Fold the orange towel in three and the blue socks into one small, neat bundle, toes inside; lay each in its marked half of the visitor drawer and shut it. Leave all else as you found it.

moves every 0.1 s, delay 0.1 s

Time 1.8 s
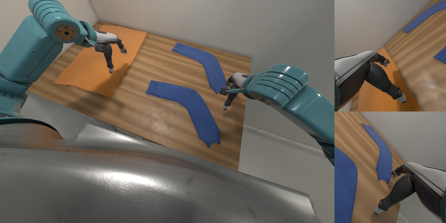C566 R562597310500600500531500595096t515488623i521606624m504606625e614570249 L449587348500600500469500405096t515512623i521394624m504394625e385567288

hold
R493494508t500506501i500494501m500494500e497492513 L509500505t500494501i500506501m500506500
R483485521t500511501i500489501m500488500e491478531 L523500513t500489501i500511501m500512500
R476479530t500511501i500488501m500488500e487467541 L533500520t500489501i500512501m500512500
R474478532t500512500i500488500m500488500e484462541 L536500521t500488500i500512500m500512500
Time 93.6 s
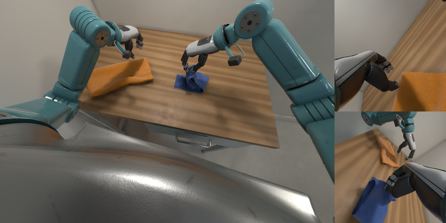C566 R525587334499600502408498539001t517543621i521559625m505559624e593561275 L467587362500597525456522413040t515480624i521426625m504425625e409587293

R489509501495488490500i499484494
R489513501496491491500
R489518500498494493500
R490521499499496495500t501518492m500495498
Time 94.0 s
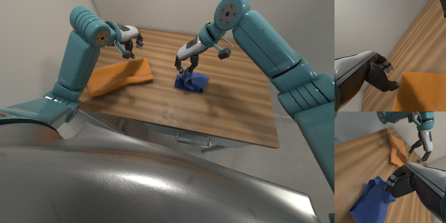C566 R521592334514599496404514523001t517543622i521559625m505558624e583557282 L467587362500597525456522413040t515480624i521426625m504425625e409587293

R492521498500497497500
R495513499500498498500
R498505500
hold
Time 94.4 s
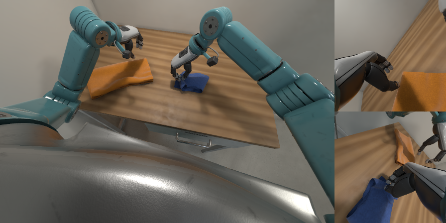C566 R518599334519598496404520518000t517543622i521559625m504558624e579559283 L467587362500597524456522413040t515480624i521426625m504425625e409587293

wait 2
Rt500515494i499486495m500496499
Rt499502499i500495498m500502500
Rt498487502i500506500m500509501
Rt498481502i500510500m500511501
Rt498480502i500512501m500509501
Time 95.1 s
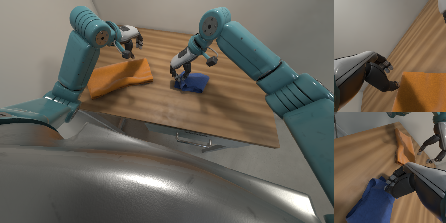C566 R518599334520598496404520518005t517541622i521559625m504561624e579559283 L467587362500597524456522413040t515480624i521426625m504425625e409587293

Rt499490501i500506501
Rm500501500
Rt500501500
R497498500t500498500i500502500m500503500
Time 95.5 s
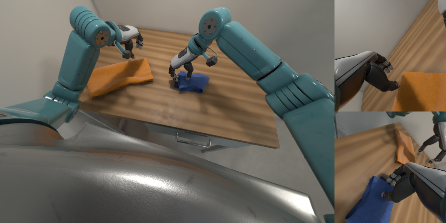C566 R518599334520598496404520518031t515523624i521570626m504570625e579559283 L467587362500597524456522413040t515480624i521426625m504425625e409587293

R492493501
R491483502m500502500
R494471501
R498463500
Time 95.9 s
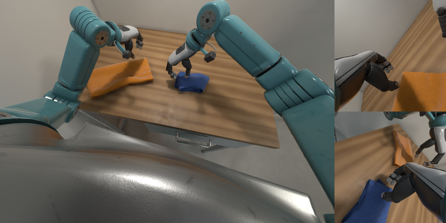C566 R515594334520598496404520518035t515522624i521572626m504572625e577557284 L467587362500597524456522413040t515480624i521426625m504425625e409587293

R500460500
R500468500
R500485500
R500497500
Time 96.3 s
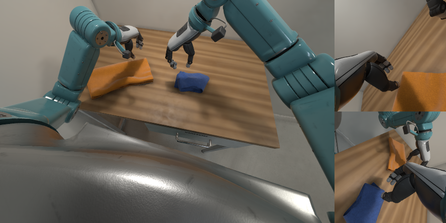C566 R515580334520598496404520518035t515522624i521572626m504572625e576549286 L467587362500597525456522413040t515480624i521426625m504425625e409587293

hold
hold
hold
R503503501501504499500
R508507503502510498500
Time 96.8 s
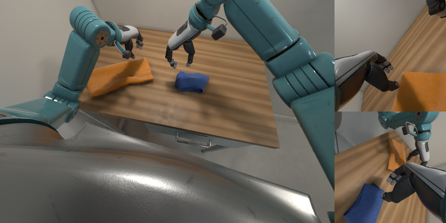C566 R515580334520598496404520519035t515522624i521572626m504572625e576549286 L467587362500597524456522413040t515480624i521426625m504425625e409587293

R514511504503517498500e512513494
R519514506505524498500e515521490
R523515508507530499500e517525487
R526514509509534501500e519527483
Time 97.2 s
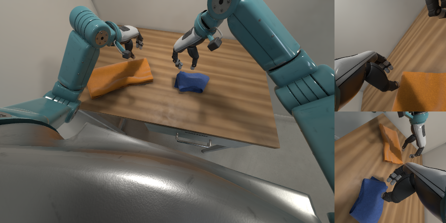C566 R520584336522598496411522541035t515522624i521572626m504572625e580554284 L467587362500597524456522413040t515480624i521426625m504425625e409587293

R528511509512537504500e520529480
R530506509514539507500e521529477
R531501507516538510500e520527475
R530496505517535511500
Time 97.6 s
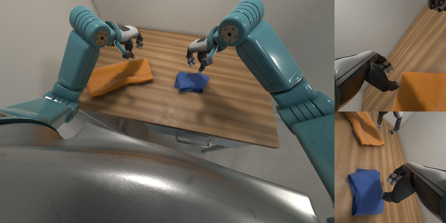C566 R533589341514599504450504587035t515522624i521572626m504572625e589566276 L467587362500597524456522413040t515480624i521426625m504425625e409587293

R528492503517531512500
R524490501516526511500
R519490499513520509500
R512492499509513507500e507506490
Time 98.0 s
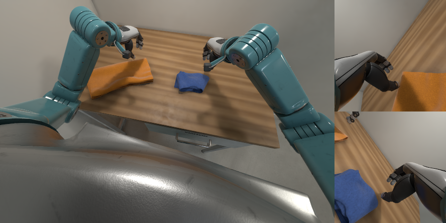C566 R544585342503597524492476597035t515522624i521572626m504572625e595575265 L467587362500597524456522413040t515480624i521426625m504425625e409587293

R506496500
R502499500501502501500
hold
hold
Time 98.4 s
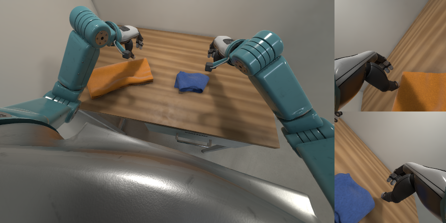C566 R546583342500596529502471596035t515522624i521572626m504572625e597576263 L467587362500597524456522413040t515480624i521426625m504425625e409587293

hold
L501500500
L505501501498498499500e504498505
L514502504495494497500e509495513
L522502507492490496500e515491521
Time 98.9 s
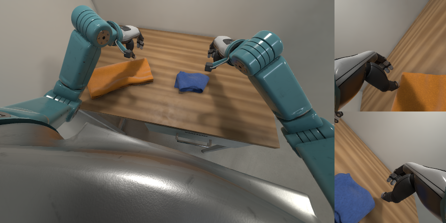C566 R546584342500596529502471596035t515522624i521572626m504572625e597577263 L468587362500597524457521412040t515480624i521426625m504425625e410587294

L528501508491487496500e520486527
L529498509492484497500e522482529
L526496509495482498500e521480528
L520495509497483499500e518481524
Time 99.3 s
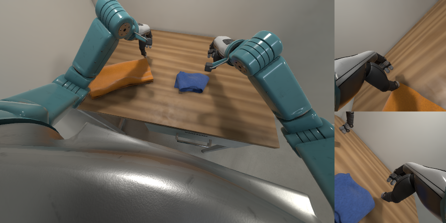C566 R546584342500596529502471596035t515522624i521572626m504572625e597577263 L480588365502599511478511403040t515480624i521426625m504425625e418582304

L513495507499488500500e513485517
L507496504500493500500e507491509
hold
hold
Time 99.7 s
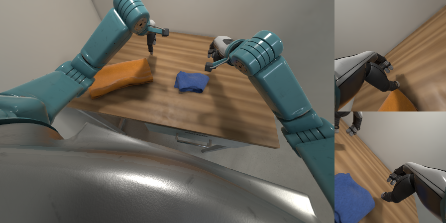C566 R546584342500596529502471596035t515522624i521572626m504572625e597577263 L485586367500600510494510401040t515480624i521426625m504425625e424575312

hold
B499501499
B494504496
B485508490
L499499499 B475514483
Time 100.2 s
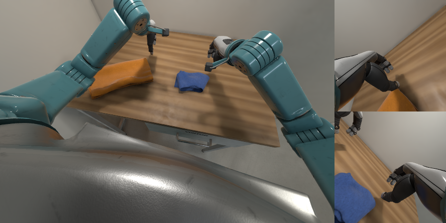C566 R546584342500596529502471596035t515522624i521572626m504572625e597576263 L484586367500600510494510401040t515480624i521426625m504425625e424575312

B466520478
B459524473
B454528469
B449531465
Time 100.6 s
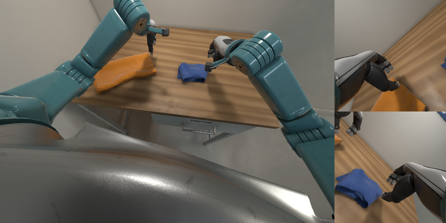C566 R546584342500596529502471596035t515522624i521572626m504572625e599577266 L485586367500600510494510401040t515480624i521426625m504425625e425575313

B446533463
B444534462
B444534462
B446532463
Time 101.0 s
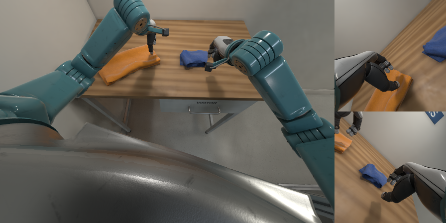C566 R546584342500596529502471596035t515522624i521572626m504572625e599577267 L485586367500600510494510401040t515480624i521426625m504425625e425575314

B449530466
B454528469
B460524473
B467520477
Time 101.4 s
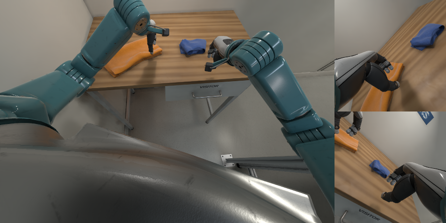C566 R546583342500596529502471596035t515522624i521572626m504572625e597577263 L485586367500600510494510401040t515480624i521426625m504425625e424575312

B475515483
B484509489
hold
hold
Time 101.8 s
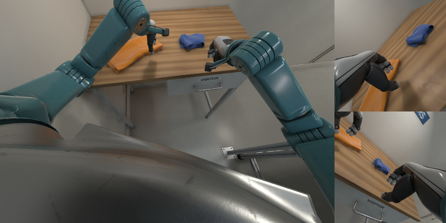C566 R546583342500596529502471596035t515522624i521572626m504572625e598577263 L485586367501600510494510401040t515480624i521426625m504425625e424575313

hold
hold
hold
hold
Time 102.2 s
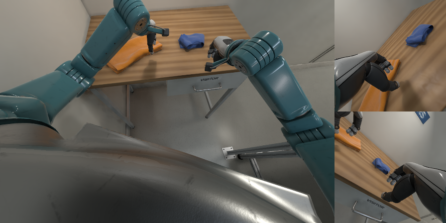C566 R546584342500596529502471596035t515522624i521572626m504572625e597577263 L485586367501600510494510401040t515480624i521426625m504425625e424575312

hold
R505508493506495499500
R510517485512490498500
R514521481515488498500
R513521482516488498500
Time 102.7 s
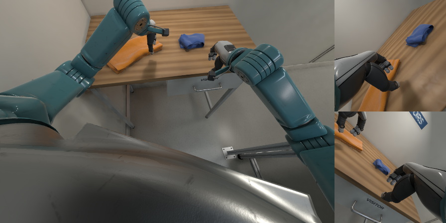C566 R548587339500593537495463593036t515522624i521572626m504572625e602579255 L485586367501600510494510401040t515480624i521426625m504425625e424575312

R512522483515488497500
R512524485515488497500
R513529487516489498500
R514536490517491499500
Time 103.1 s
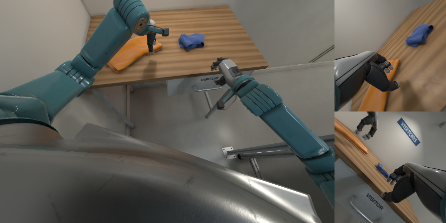C566 R553596333495582557477444580036t515521624i521572626m504572625e611583234 L485586367501600510494510401040t515480624i521426625m504425625e424575312

R514544494517495501500
R513551498517498502500
R513556503517500502500
R512557506515500502500
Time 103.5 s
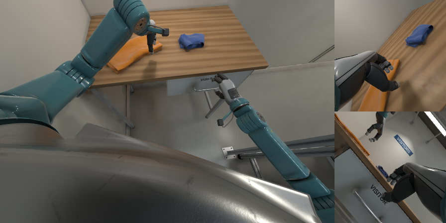C566 R558610331490568572471428564036t515521624i521572626m504572625e601595215 L485586367501600510494510401040t515480624i521426625m504425625e424575312

R506545509509500502500
R501528512504501501500
R499517517
R498514519
